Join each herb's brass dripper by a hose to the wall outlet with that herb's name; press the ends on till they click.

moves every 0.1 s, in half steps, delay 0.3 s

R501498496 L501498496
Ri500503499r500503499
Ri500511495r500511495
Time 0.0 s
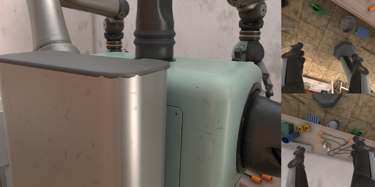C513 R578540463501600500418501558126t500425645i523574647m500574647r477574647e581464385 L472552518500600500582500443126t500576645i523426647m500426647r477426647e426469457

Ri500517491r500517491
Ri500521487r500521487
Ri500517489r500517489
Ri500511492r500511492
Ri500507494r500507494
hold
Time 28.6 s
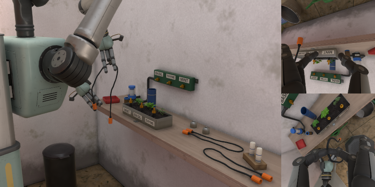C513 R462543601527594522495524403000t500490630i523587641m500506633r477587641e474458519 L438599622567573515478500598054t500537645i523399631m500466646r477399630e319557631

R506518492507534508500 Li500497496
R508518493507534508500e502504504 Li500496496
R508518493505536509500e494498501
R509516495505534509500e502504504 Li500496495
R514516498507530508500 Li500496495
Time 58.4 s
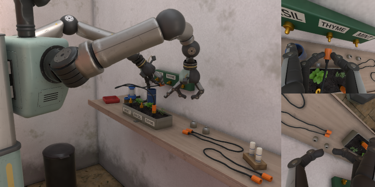C513 R552576558503599514405499531020t500480629i523602629m500518631r477600631e518493480 L525573631567572520554473420012t500514644i523411640m500485646r477410639e405495612

L511496506499494502500
L514494508499494502500
L515494510500494500500
L514496508
L511496509
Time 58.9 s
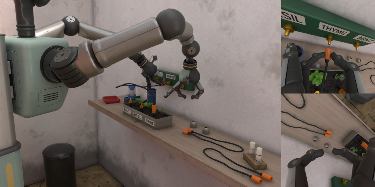C513 R552576558503599514405499531020t500480629i523602629m500518631r477600631e518493480 L527573633565572522557472423012t500514644i523411640m500485646r477410639e407496611

L508496509e517524495
L505496507e511524499
R497498500 L502496504e511520499
L500496503
hold
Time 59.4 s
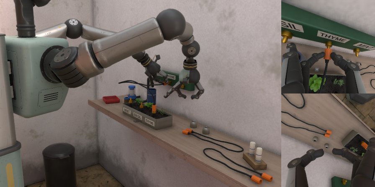C513 R552576558503599514405499531020t500480629i523602629m500518631r477600631e518493480 L531572635565573524559473424012t500514644i523411640m500485646r477410639e411501608

hold
hold
hold
hold
hold
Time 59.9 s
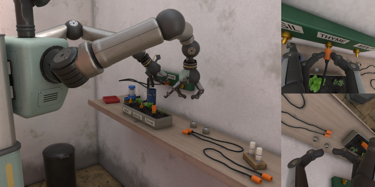C513 R552576558503599514405499531020t500480629i523602629m500518631r477600631e518493481 L532572635565573524559473424012t500514644i523411640m500485646r477410639e411501609

hold
hold
L502496504
L505496507
L509496507
L512494510
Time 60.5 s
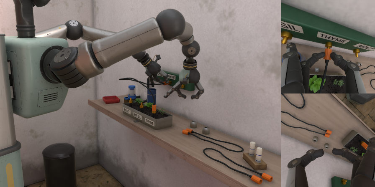C513 R552576558503599514405499531020t500480629i523602629m500518631r477600631e518493481 L532572635565573524559473424012t500514644i523411640m500485646r477410639e411501609

L516496512
L516500512
L514504508e519532489
L514508508i500497498e516532493
Le512522494
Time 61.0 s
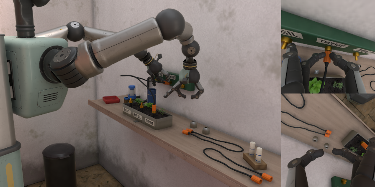C513 R552576558504599515405499531020t500480629i523602629m500518631r477600631e518493481 L534571637565573524559472424007t500512643i523410639m500487645r477410639e414503606

hold
L508512506
hold
hold
hold
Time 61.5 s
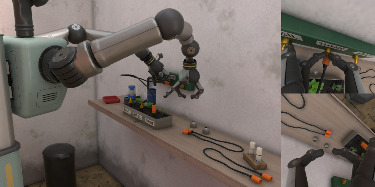C513 R552576558504599515405499531020t500480629i523602629m500518631r477600631e518493481 L535571638564573526561472426002t500508641i523407637m500487645r477410639e416506605

hold
hold
hold
hold
L503512502
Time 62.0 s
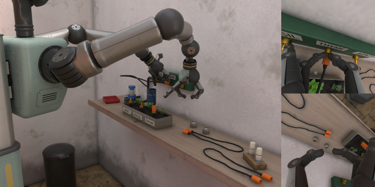C513 R552576558504599515405499531020t500480629i523602629m500518631r477600631e518493481 L535571638564573526561472426002t500507641i523407637m500487645r477410639e416506605

L498512499
L492512494
L484512488
L480512484
L478512480
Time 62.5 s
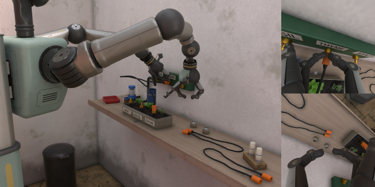C513 R552576558503599514405499531020t500480629i523602629m500518631r477600631e518493481 L535571638564572526561472426002t500508641i523407637m500487645r477410639e415506606

L483512483t500493497i500498499
L495506491i500497498m500514494
L505498504t500495498i500499499m500511495
L509496507i500499499
L514494511
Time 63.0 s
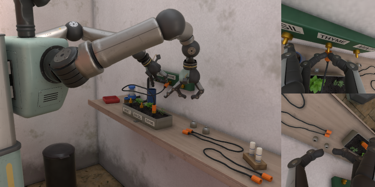C513 R552576558503599514405499531020t500480629i523602629m500518631r477600631e518493481 L532572635565572524559473424000t500507641i523407637m500494643r477410639e411503610

L520494516
L525494520
L529494521
L531494522m500510497
L531496522
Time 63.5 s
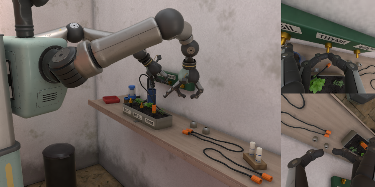C513 R551576558504599515405499531020t500480629i523602629m500518631r477600631e518493481 L532573636564574523559473424000t500507641i523406636m500494642r477410639e413505607

L529496521
L529496521
hold
hold
hold
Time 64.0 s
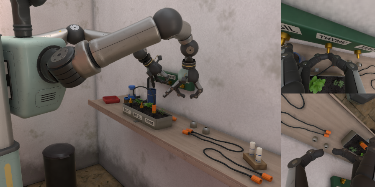C513 R551575558504599515405499531020t500480629i523602629m500518631r477600631e518493482 L533573636563574523559473424000t500507641i523406636m500494639r477410639e415507606

hold
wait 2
L528494520
L525494517
L517492514
L510490510
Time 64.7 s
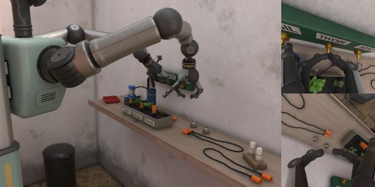C513 R551575558504599515405499531020t500480629i523602629m500518631r477600631e518493481 L533573636563574523559473424000t500507641i523406636m500494639r477410639e415507606

L505490507
L502490504
L500490503
hold
hold
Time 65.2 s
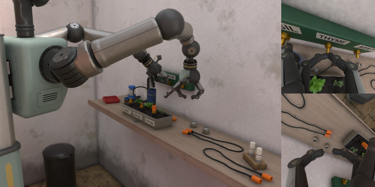C513 R552576558503599514405499531020t500480629i523602629m500518631r477600631e518493481 L533573635564573523559473424000t500507641i523406636m500494641r477410639e413505608

Rt500498500m500502500 L494482501t500510503i500491493m500489505r500488490
Rt500495500m500505500 L485472496t500514503m500483505
Rt500494500m500506500 L468460489t500516503m500482504r500489491
L453448485500500500500t500515502m500486501r500493494
R492490501 L435444494t500513501m500489500r500494495
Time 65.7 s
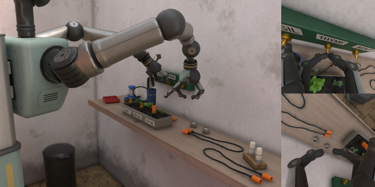C513 R553576558503599514405499531021t500480629i523602629m500519631r477600631e518493481 L532570636565572524559473424002t500511643i523402633m500491644r477407637e411503609

R489484504500496500500 L421448509t500513501m500490500
R480466515500488497500 L404454531t500511500m500491500
R469444526498480493500 L395458544
R453424537496472492500 L389460552
R444414545498468490500 L389462549497500500500m500498500
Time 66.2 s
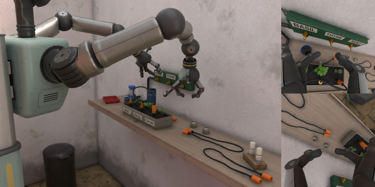C513 R551573559503599515404499527032t500475629i523602629m500524631r477600631e517491481 L513557636565572524559473424045t500532645i523399631m500469647r477398630e392488619

R438426555498466490500 L395468542493494499500
R433450564496466492500e467460561 L409478524487486497500
R427472575496464492500e464466571 L428490504475474493500
R424486582498464490500 L442500487465464490500
R420492587496466492500 L450510473457456486500
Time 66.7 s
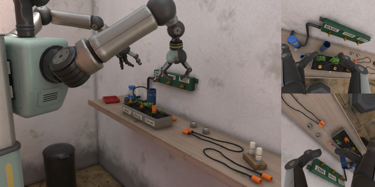C513 R538555571507599514400507501032t500475629i523602629m500524631r477600631e512481488 L487548648565572524561469427053t500536645i523399631m500465647r477397629e368484627

R420494587496466492500 L455512464456454485500
R423504587495464491500 L453512463454452487500e464516510
R426514586495464491500 L454512461454452487500e465516508
R430524585496466492500 L456512462454452487500e467520509
R433534584496466492500 L458514463453452485500e467522509
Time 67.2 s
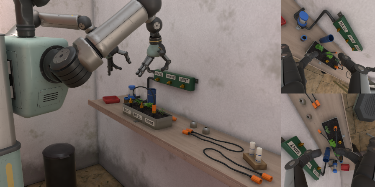C513 R515552598512599512408515464032t500475629i523602629m500524631r477600631e498475514 L471550641565573521576439476053t500536645i523399631m500465647r477397629e350488632

R437538585496466492500 L461520469454452487500e470522509
R441536581496468492500 L464528471453452488500
R451530561498474493500 L470536473453452488500
R465520544499482494500 L475544477453452488500
R484508520500492497500 L479546481454452487500
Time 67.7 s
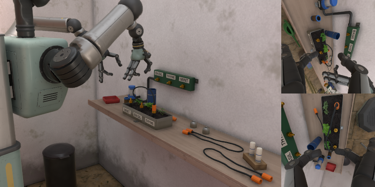C513 R498560619515598511424519438032t500475629i523602629m500524631r477600631e485478534 L461555633566573520566432532053t500536645i523399631m500465647r477397629e342492634

R495502503500496500500 L479548481453452488500
L479550481455452489500e488530508
L479550481455452489500
L479550481455454489500
L477550484455452489500
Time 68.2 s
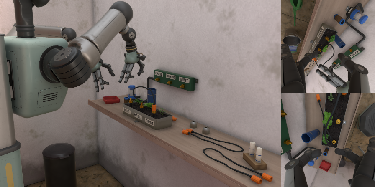C513 R492564628517598512433520429032t500475629i523602629m500524631r477600631e476483544 L454568628566573517530453583053t500536645i523399631m500465647r477397629e336502637

L480544487459458490500
L483536486465464492500
L490522490477476494500
L496510492487488497500
hold
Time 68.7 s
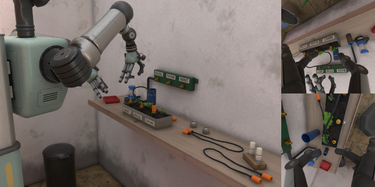C513 R492564628517598512433520429032t500475629i523602629m500524631r477600631e476483544 L448581625567573515487491599053t500536645i523399631m500465647r477397629e332512639

L500498497
hold
hold
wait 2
R501498496 L502498494
R503500493 L505498494
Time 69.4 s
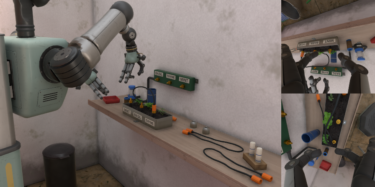C513 R492564628517598512433520429032t500475629i523602629m500524631r477600631e476483544 L447584624567573514479500598053t500536645i523399631m500465647r477397629e330515639

hold
hold
hold
R504506498t500504500m500498500r500502498
R511518499t500503500m500498499
R517536501t500506498i500497503m500492496r500501499
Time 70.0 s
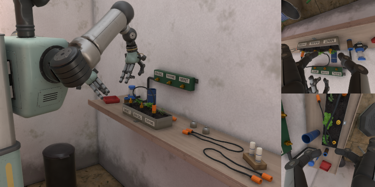C513 R493564628517598512433520429032t500475629i523602629m500524631r477600631e477483543 L448584623567573514479500598053t500536645i523399631m500465647r477397629e331514639

R520548503t500502500i500501500m500497500r500503497
R519558505t500502499i500499501m500495499r500502498
R515560504t500498501i500501499m500501502r500504497
R510552503t500500499m500498500
R507540501t500499501m500502501
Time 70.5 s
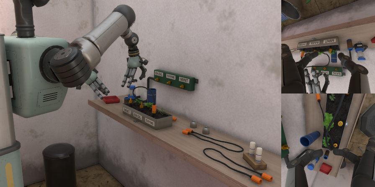C513 R496572629517598512433520429022t500479628i523602630m500519629r477599632e479487545 L448584623567573514479500598053t500536645i523399631m500465647r477397629e331514639

R504524498i500502498
R502510497
hold
hold
hold
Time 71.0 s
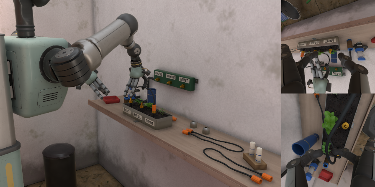C513 R499585630517598512433520429023t500478629i523601631m500519630r477602630e481495548 L448584623567573514479500598053t500536645i523399631m500465647r477397629e331514639

Rt500504500i500502498m500497500
Rt500506500m500495500
hold
Rt500504500m500495500
Rt500503500m500495500
Rt500503500m500495500
Rt500503499m500495500
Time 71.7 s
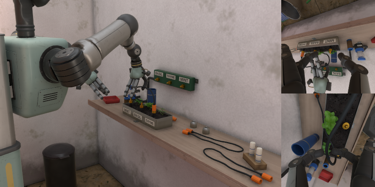C513 R499585630517598512433520429016t500482629i523600631m500516630r477602629e481495548 L448584623567573514479500598053t500536645i523399631m500465647r477397629e331514639

Rt500504499m500495500
Rt500504499m500495500
Rt500504500m500495500
Rt500504500
Rt500504500
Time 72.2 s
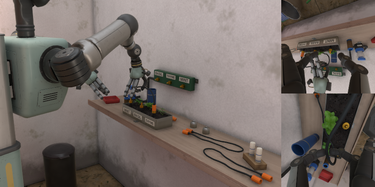C513 R499585630517598512433520429005t500486629i523600631m500509631r477602629e481495548 L448584623567573514479500598053t500536645i523399631m500465647r477397629e331514639

Rt500504500
Rt500500499i500502498m500498499
Rt500501499i500500499m500495498r500497503
Rt500501498i500498501r500495504
Ri500498502r500495504
Rr500496503
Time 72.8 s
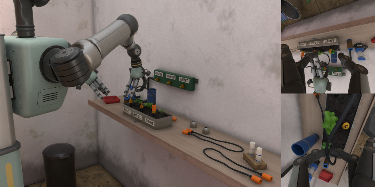C513 R499585630517598512433520429000t500491629i523600631m500506631r477602629e481495548 L448584623567573514479500598053t500536645i523399631m500465647r477397629e331514639

R501496496t500502499i500501499r500495504
R502490497m500497498r500494504
R504480495501502498500
R505470494i500501499
R506462492
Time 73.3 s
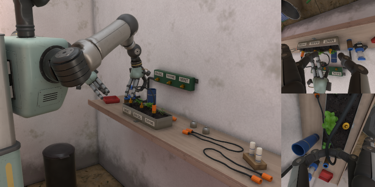C513 R499585630517598512433520429000t500490629i523596635m500504631r477595635e481495548 L448584623567573514479500598053t500536645i523399631m500465647r477397629e331514639

R511454493502502501500t500503498m500495496
R517448491503504500500t500505497i500501499m500492495r500495503
R523444488501504498500i500499501r500494504
R528442484501504498500i500498501r500493504
R534444483i500499501r500493504
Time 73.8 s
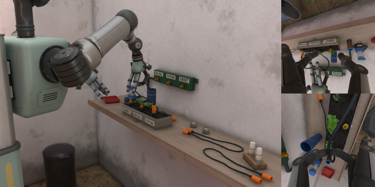C513 R501575630518598513432521430000t500490629i523592638m500504630r477591638e481491546 L448584623567573514479500598053t500536645i523399631m500465647r477397629e331514639

R538448482501504498500i500499501r500493503
R543450481501504498500i500497502r500494503
R545452479503504500500i500499501
R545452479503504500500
R542450477501504498500
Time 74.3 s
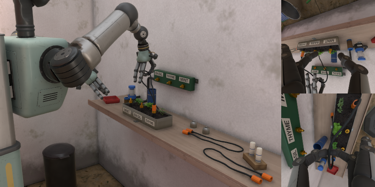C513 R511559626520597513429523433000t500491628i523589640m500503630r477580644e481483541 L448584623567573514479500598053t500536645i523399631m500465647r477397629e331514639

R539448477502504497500
R534446476
R533446475501502498500
R527448476501504498500
R523452478501504498500
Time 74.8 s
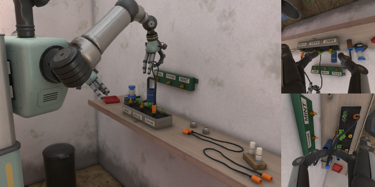C513 R522547621521597515427526436000t500491628i523589640m500504630r477578645e482480538 L448584623567573514479500598053t500536645i523399631m500465647r477397629e331514639

R519458479
R514466483501502498500
R510472488
R507480488
R502488491
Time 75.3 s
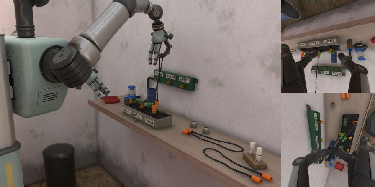C513 R528534616522596515426527438000t500491628i523589640m500504631r477578645e480475536 L448584623567573514479500598053t500536645i523399631m500465647r477397629e331514639

Rt500504498
hold
Rm500491494
hold
hold
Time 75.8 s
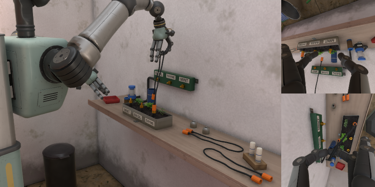C513 R530531615523596516426528439000t500491628i523589640m500505631r477578645e479474535 L448584623567573514479500598053t500536645i523399631m500465647r477397629e331514639

hold
hold
hold
hold
hold
